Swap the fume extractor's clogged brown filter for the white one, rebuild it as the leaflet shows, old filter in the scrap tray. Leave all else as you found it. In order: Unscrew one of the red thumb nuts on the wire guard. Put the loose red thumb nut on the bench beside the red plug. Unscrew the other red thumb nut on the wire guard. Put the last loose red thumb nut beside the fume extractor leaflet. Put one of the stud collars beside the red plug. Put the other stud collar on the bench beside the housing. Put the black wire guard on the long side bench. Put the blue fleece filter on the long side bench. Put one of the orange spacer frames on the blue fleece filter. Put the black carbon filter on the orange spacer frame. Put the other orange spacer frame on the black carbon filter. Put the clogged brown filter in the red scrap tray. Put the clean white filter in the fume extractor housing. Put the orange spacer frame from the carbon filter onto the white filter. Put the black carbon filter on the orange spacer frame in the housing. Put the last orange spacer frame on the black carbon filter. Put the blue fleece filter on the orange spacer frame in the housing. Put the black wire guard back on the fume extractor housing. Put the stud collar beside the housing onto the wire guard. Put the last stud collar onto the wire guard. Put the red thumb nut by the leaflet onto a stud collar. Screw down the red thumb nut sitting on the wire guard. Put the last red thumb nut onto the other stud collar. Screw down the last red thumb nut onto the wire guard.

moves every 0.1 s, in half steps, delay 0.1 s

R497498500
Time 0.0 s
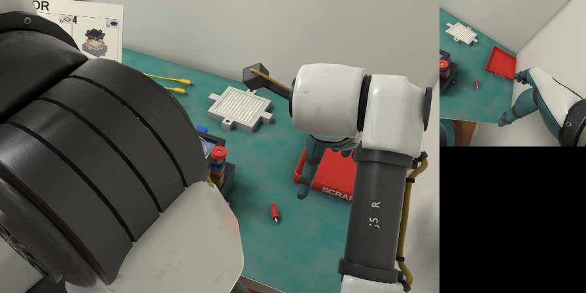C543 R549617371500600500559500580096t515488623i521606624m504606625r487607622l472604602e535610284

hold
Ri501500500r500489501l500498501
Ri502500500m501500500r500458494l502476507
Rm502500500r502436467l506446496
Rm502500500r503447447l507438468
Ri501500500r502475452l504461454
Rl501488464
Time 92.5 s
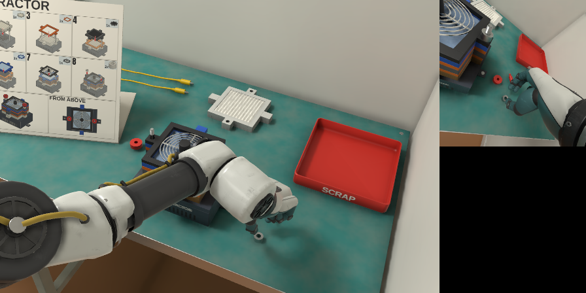C543 R531664383501600500557500582018t516533622i523566624m506567624r490540563l479539557e453594320

R457400543t499492502i501502501m500501501l500500503
R455402546
R450410553
R443426563
R443446563
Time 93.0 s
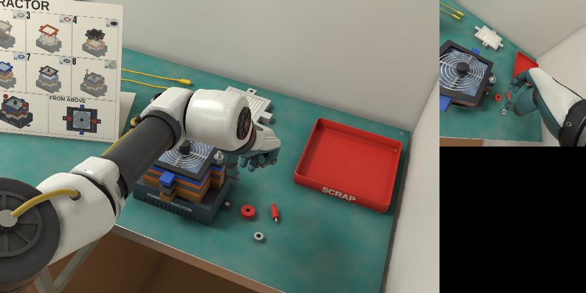C543 R520641395501600500557500582027t515526624i524568626m506568625r490540566l479539560e458582310

R448464556
R463498538
R480530520
R494548505
R497542500t500503500i500497500m500498500
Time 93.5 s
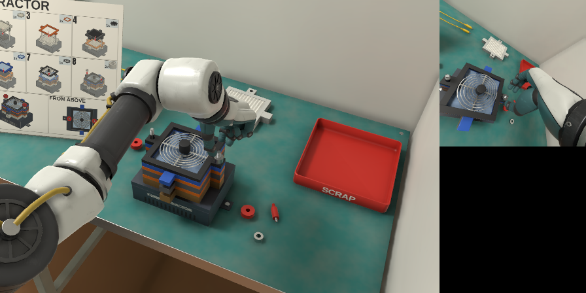C543 R511639404500600500557500582027t515526624i524568626m506568625r490540566l479539560e455590316

R497526500t500506500i500494500m500495500
R497512500
R497504500t500505500i500494500m500495500
R497500500t500504500i500494500m500495500
Rt500504500i500494500m500495500
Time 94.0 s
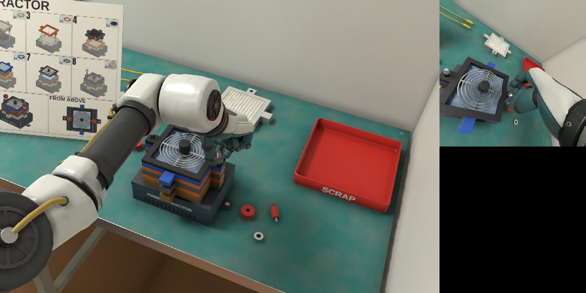C543 R511645404500600500556500583014t515532624i524561626m506562625r490540566l479539560e452595318

Rt500502500i500494500m500497500
Ri499498499m500499499
R498500499t501508497i499496498m500497498r500500499l500500499
Rt501514495i498495497m500494497r500500497l501500497
R497494500t501511496i499495498m500495498
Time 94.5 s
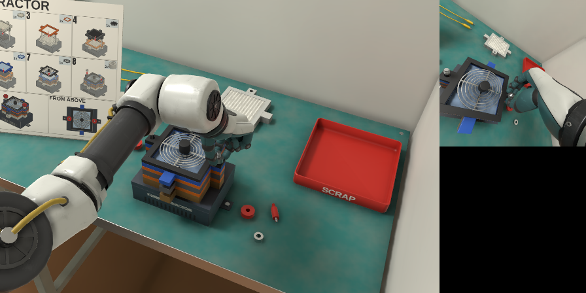C543 R511645404500600500556500583010t515533624i524557625m506560625r490540565l478539559e452595318

R497482500t501511497r500500497
R497464500m499494498r500500497l501500497
R498446499
R502444494r500500497
R506468477i499494498r500500497l500500498
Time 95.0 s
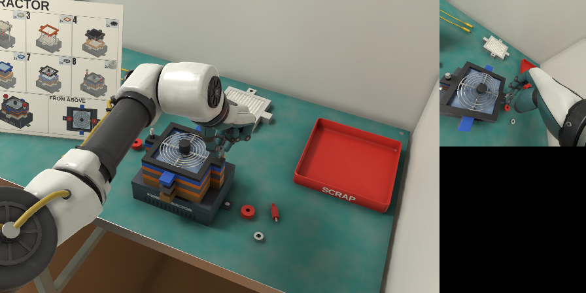C543 R511638404500600500557500583008t515535624i524558625m506559625r490540561l479539555e454591316

R511502461t502511497l500500498
R517540446i498493498r500501498
R519566440r500501498l500501498
R517586446t502511496
R514594456t502512496r499501499
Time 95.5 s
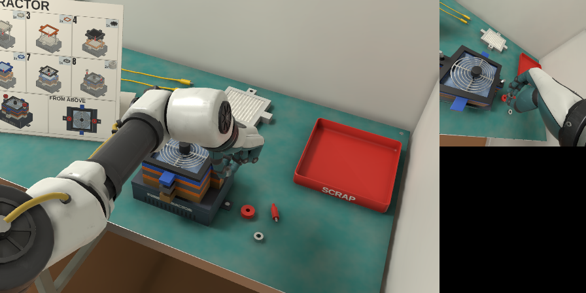C543 R515645393500600500556500583008t515535624i524558626m506559625r491541557l479540552e457582307

R510598465i498492497m500495497l500501499
R508594469t502513496m500494497r499502499
R505586479l500501500
R501572491l500501500
R497550500
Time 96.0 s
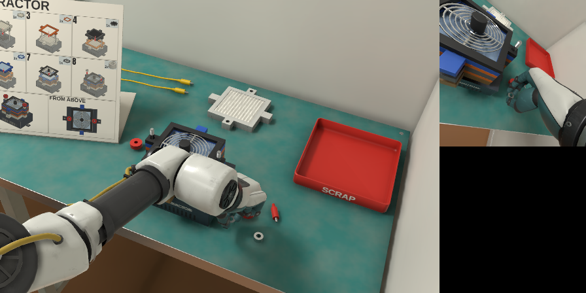C543 R518669385500600500556500583008t515535624i524557626m506559625r490542556l478541551e450595311

R497528500t501508497i499495498m500496498
R497512500t500502500i500499500m500499500
Rt500498500i500502500m500502500l500499500
R497500500t500497500i500504500m500504500
Rt501493500i500509500m500507500r500499501l500499501
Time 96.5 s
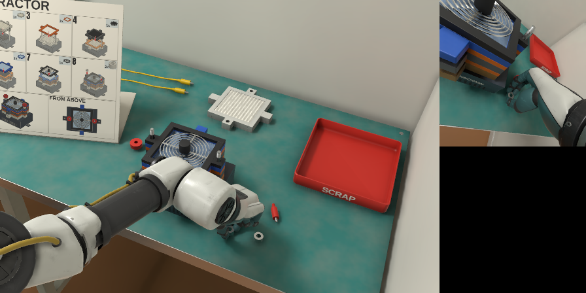C543 R518674385500600500556499583010t514534624i524558626m506560625r490543556l478541551e447600316

Rt501489500i500513500m500510500r500499504
Rt501488500i500513499l501499505
Rt501489500i500511499m501503500r500499507l501499504
R496494499t500491501i500506500
R496480499t500498501m501501500r500499505l501499505
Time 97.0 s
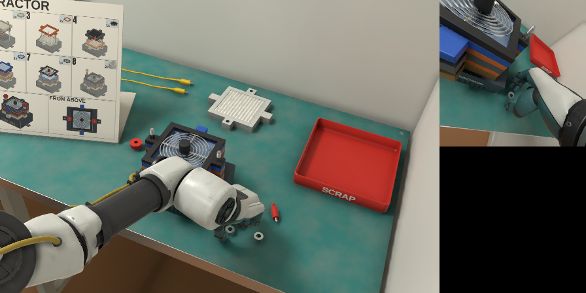C543 R518675386500600500556499583033t516523623i524573624m506570625r490541562l478540555e447600316

R497456498t500507500i500498501m500499500r500500502l501500503
R498422499t501514498i500495500m500497499r500500498l501500500
R499400502t500502500i500499500m500498500r500500501l500500501
R497386510500498500500t499498500i500496500
R493390524499496502500t499499500i500499500m500499500r500500502
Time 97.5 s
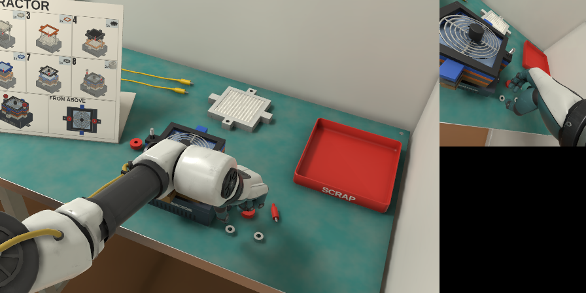C543 R518659385501600500556499583026t516528623i524572625m507568625r490540565l479539558e451591308

R487396545499494502500t500498501m500501501
R482408563499490502500t500501500m500499500
R476418579500488500500t500498501i500499501m500501501
R461432583500486500500i500498500
R435458574502484501500i500498500m500501500
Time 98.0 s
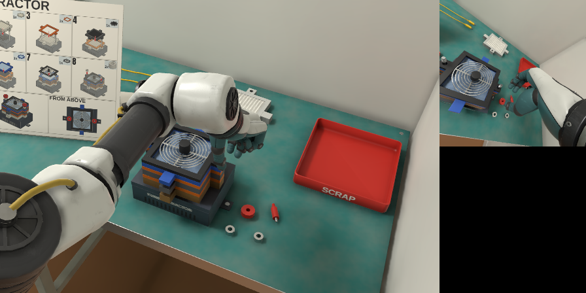C543 R514636399500600500550500586028t515526624i524570626m507568625r490540566l478539559e459579309

R415480560500484500500
R412500540500486500500
R427514526500488500500
R455536515
R480550508
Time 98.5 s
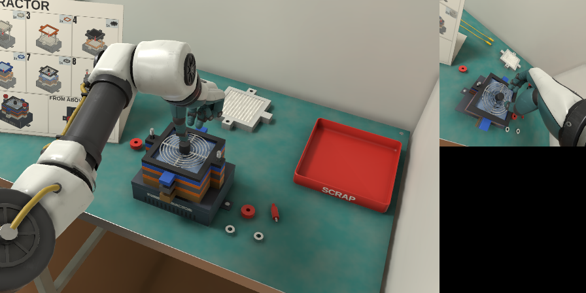C543 R496635411500600500539500592028t515525625i524568625m507569625r490540566l478539559e454591315

R493548503
R497534500t500506500i500496500m500495500
R497516500
R497506500t500506500i500495500m500495500
R497500500t500505500i500495500m500495500
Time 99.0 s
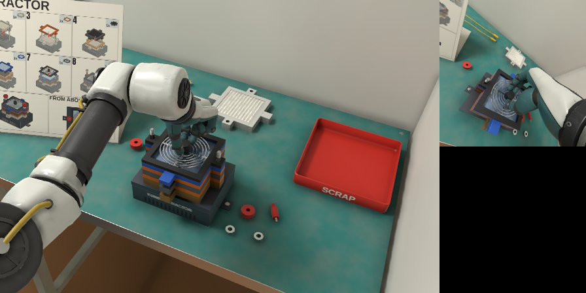C543 R495644411500600500539500592020t515530625i524565625m507564625r490540566l478539559e448599318

R500500500t500505500i500495500m500495500
R499500502t500500499i500495500m499500500
Rt500504499i500499500m500498499
Rt501509497i499498499m500497498r500500498l501500499
Rt501513497i499497498m500495498r500500497l501500497
Rt501513496i499495498m500495498
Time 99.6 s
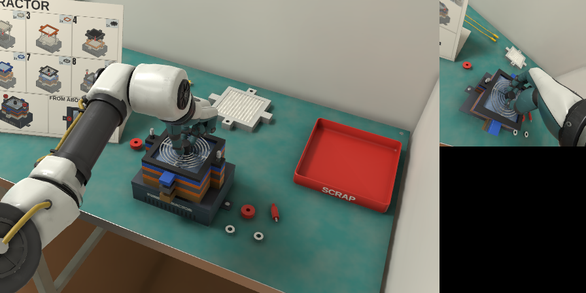C543 R495645411500600500539500592016t515531625i524561626m506562625r490540566l479539559e447600319

R498484499r500500497
R497466500m500494498r500500497l501501497
R499440502
R498424503r500500497
R494428515r500501497l500500498
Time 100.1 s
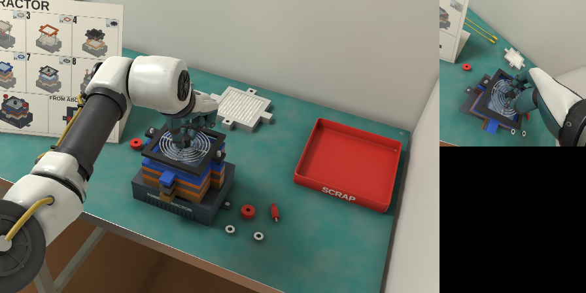C543 R495639411500600500539500592014t515533624i524562625m507563625r490540561l479540555e450596317

R488450538
R482472570
R475484600r500501498l500501499
R469500616
R469516618
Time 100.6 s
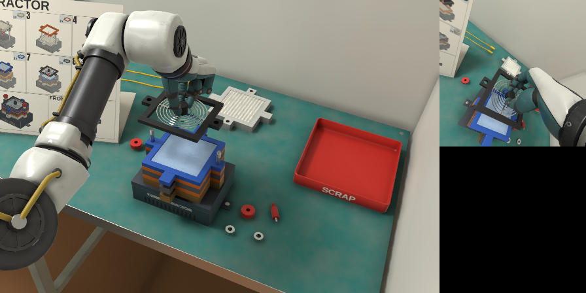C543 R493629423500600500539500592014t515533624i524562625m507563625r490541558l479540553e447602333

R470536611r500501499l500501499
R473552603
R474570592
R479582578
R483598554
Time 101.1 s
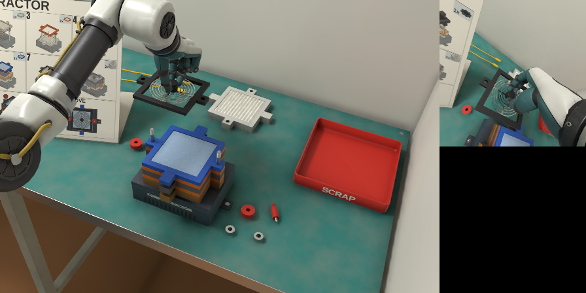C543 R486639450499600500539501592014t515533624i524562625m507563625r490542556l478541551e431608366

R490612532
R495612511
R500602500
R501576496
R499552494t501509498i499495499m499494498
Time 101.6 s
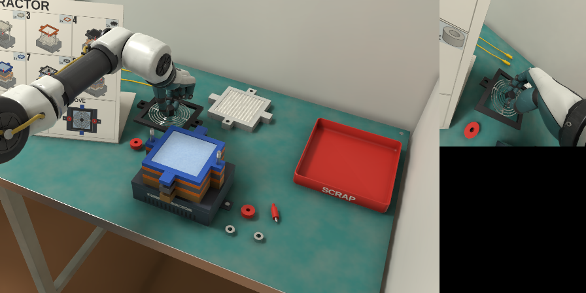C543 R484665459499600499539501592014t515533624i524562625m507563625r490542556l478542551e425606376

R500524497t500504499i500498499m500498499
R500510497t500499500i500501500m500501500
Rt500498500i500503500m501503500
Rt500496500i500505500m500505500
Rt500493500i500507500m500507500r500499502l500499501
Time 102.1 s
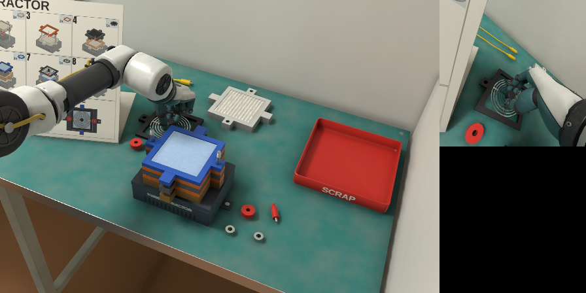C543 R484672459500600500539500592018t515531624i524563625m507564625r490542556l478542551e425605377

Ri500505500m499505500r500498506l501498505
Rt500496500l500499504
Rt500499500r500499503l500499503
Rr500500502l500500502
R495494497r500500502
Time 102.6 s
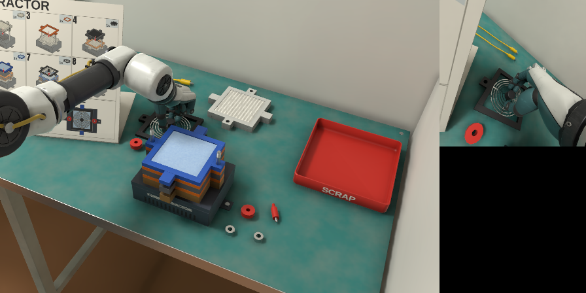C543 R484672459500600500539500592030t515524624i524569625m506570625r490540562l478540555e425605377

Rm500499500
Rr500500502l500500502
Rr500500502
hold
R498496499l501500501
R498490499
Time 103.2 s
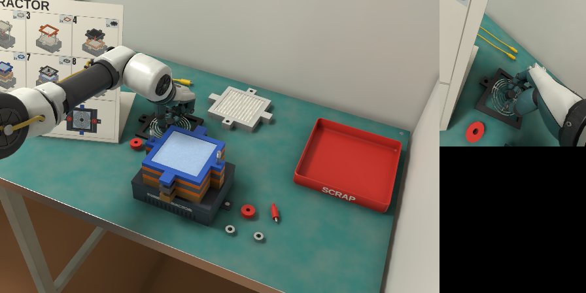C543 R484672458500600500539500592030t515524624i524569625m506569625r490540565l478540558e425605377

R498476499
R498452499t500491500i500509500m500510500l500499501
R498422496t500479500i500521500m500522500
R501400488t500475500i500525500m500525500
R507396466
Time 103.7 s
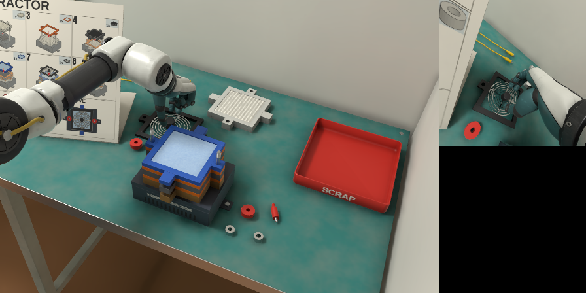C543 R484664458500600500539500592046t515516625i524578626m506578626r490540566l479539559e425607374

R516406443
R524416421
R530428411
R531438402
R533448396
